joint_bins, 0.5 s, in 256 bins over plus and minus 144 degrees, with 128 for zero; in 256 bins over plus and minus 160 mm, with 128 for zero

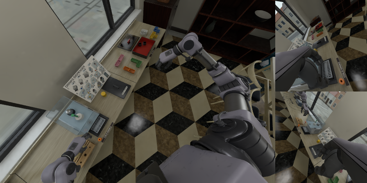R joints 11 63 109 93 -81 -42, 450 -419 452, 0 0 -100, 47 88 0, 30, tips 15 24 124, 22 69 125, 5 69 125, -11 40 66, -27 37 59. L joints -22 35 126 49 -65 -28, 344 301 262, 0 0 -100, -71 71 0, 51, tips 15 -14 124, 23 -80 125, 5 -80 125, -11 -40 66, -27 -38 60. Torso joints 668. Base. Camera 208 -33 997, 32 -22 -92, -57 -82 0

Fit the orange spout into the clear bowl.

128 128 128 128 128 128 80 128 128 128 128 128 128 128 128 128 128 128 128 128 128 128 133 116 107 127 134 108 136 128 128 128 128 128 128 128 128 128 128 128 128 128 128 128 128 128 128 128
